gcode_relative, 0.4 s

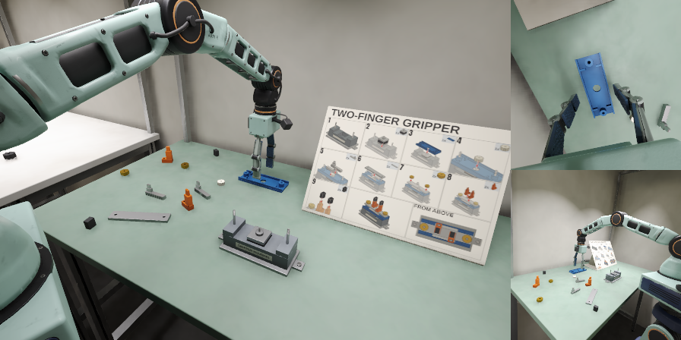R 672 208 55, 0 0 -100, -95 -32 0, 79. Base. Camera 123 -346 460, 60 65 -47, 74 -67 1

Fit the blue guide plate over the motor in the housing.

G91 G1 X-2.2 Y-2.3 Z-16.1
